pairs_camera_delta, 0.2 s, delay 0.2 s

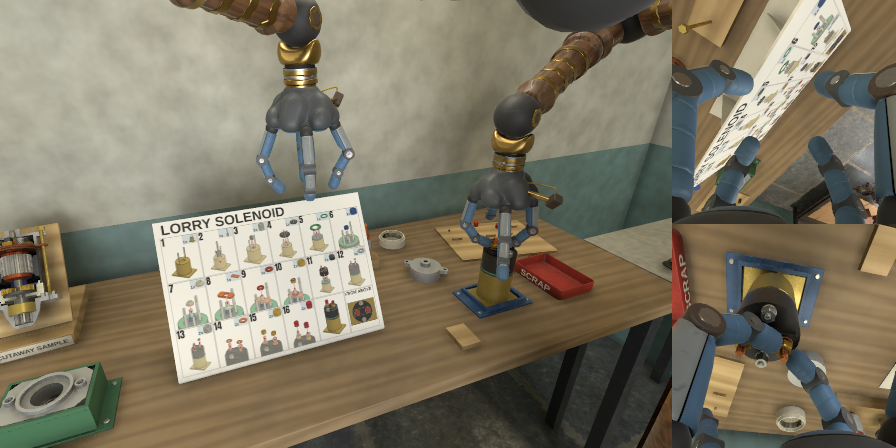R 351 49 850, 3 90 43, -96 -9 25, 13, tips 0 -16 163, 146 0 158, 0 16 164, -141 0 162. L -57 -81 751, 3 90 43, 99 -9 13, 83, tips 0 51 179, 52 0 179, 0 -51 178, -52 0 179. Base. Camera 569, -3 -90 -43

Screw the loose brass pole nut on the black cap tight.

R: position x=+0 y=+0 z=+0 rotation rx=+1.1 ry=+35.2 rz=+16.8 grip=-13 thumb thumb_x=+0 thumb_y=+15 thumb_z=-13 index index_x=-8 index_y=+0 index_z=+7 middle middle_x=+0 middle_y=-23 middle_z=-21 ring ring_x=+5 ring_y=+0 ring_z=+4 | L: position x=+0 y=+0 z=+0 grip=+1 index index_x=-1 index_y=+0 index_z=+0 middle middle_x=+0 middle_y=+0 middle_z=+0 ring ring_x=+0 ring_y=+0 ring_z=+0 | base forward=+0 left=+0 turn_left=+0.0
